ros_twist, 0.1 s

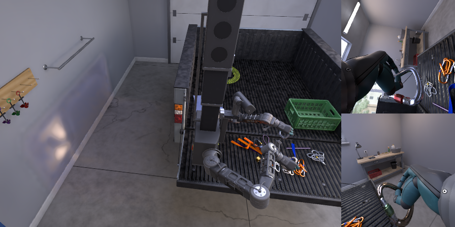R 581 -148 335, 62 28 -74, 57 -80 18, 0, tips 17 34 106, 19 53 108, 7 45 63, -10 43 56. L 646 175 331, 73 28 -62, -56 77 -32, 0, tips 18 -36 105, 19 -55 107, 6 -44 63, -10 -42 56. Base. Camera -95 -1114 1517, -11 76 -64, 99 14 -1

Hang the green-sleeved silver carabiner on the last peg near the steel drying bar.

right_twist: {linear: {x: 0.067, y: -0.121, z: 0.191}, angular: {x: 0.19, y: -0.50, z: 0.08}}
right_gripper: {position: 0.000}
right_thumb: {thumb_x: 0.000, thumb_y: 0.000, thumb_z: 0.000}
right_index: {index_x: 0.000, index_y: 0.000, index_z: 0.000}
right_middle: {middle_x: 0.000, middle_y: 0.000, middle_z: 0.000}
right_ring: {ring_x: 0.000, ring_y: 0.000, ring_z: 0.000}
left_twist: {linear: {x: -0.055, y: -0.122, z: 0.184}, angular: {x: 0.30, y: -0.62, z: -0.13}}
left_gripper: {position: 0.000}
left_thumb: {thumb_x: 0.000, thumb_y: 0.000, thumb_z: 0.000}
left_index: {index_x: 0.000, index_y: 0.000, index_z: 0.000}
left_middle: {middle_x: 0.000, middle_y: 0.000, middle_z: 0.000}
left_ring: {ring_x: 0.000, ring_y: 0.000, ring_z: 0.000}
cmd_vel: {linear: {x: 0.000, y: 0.000}, angular: {z: 0.00}}
